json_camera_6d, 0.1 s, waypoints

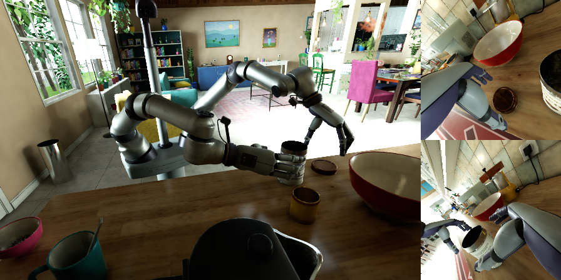R 209 45 601, 75 1 67, 63 30 -71, 104, tips 16 -9 136, 28 111 138, 5 112 138, -17 112 134. L 395 22 702, 5 91 41, -74 -24 62, 101, tips 16 7 137, 28 -110 138, 6 -110 138, -17 -111 134. Camera 415, -5 -91 -41
{"right": {"position": [0.209, 0.045, 0.601], "rotation": [0.204, -0.954, -0.218, 0.635, 0.299, -0.712], "gripper": 0.104, "thumb": [0.016, -0.009, 0.136], "index": [0.028, 0.111, 0.138], "middle": [0.005, 0.112, 0.138], "ring": [-0.017, 0.112, 0.134]}, "left": {"position": [0.395, 0.022, 0.702], "rotation": [-0.666, 0.334, -0.667, -0.745, -0.238, 0.624], "gripper": 0.101, "thumb": [0.016, 0.007, 0.137], "index": [0.028, -0.110, 0.138], "middle": [0.006, -0.110, 0.138], "ring": [-0.017, -0.111, 0.134]}}

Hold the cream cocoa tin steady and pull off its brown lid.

{"right": {"position": [0.189, 0.032, 0.590], "rotation": [0.205, -0.954, -0.218, 0.637, 0.299, -0.711], "gripper": 0.104, "thumb": [0.016, -0.009, 0.136], "index": [0.028, 0.110, 0.138], "middle": [0.005, 0.113, 0.138], "ring": [-0.017, 0.112, 0.134]}, "left": {"position": [0.391, -0.002, 0.705], "rotation": [-0.668, 0.335, -0.665, -0.743, -0.247, 0.622], "gripper": 0.102, "thumb": [0.016, 0.009, 0.136], "index": [0.028, -0.110, 0.138], "middle": [0.005, -0.111, 0.138], "ring": [-0.017, -0.111, 0.134]}}
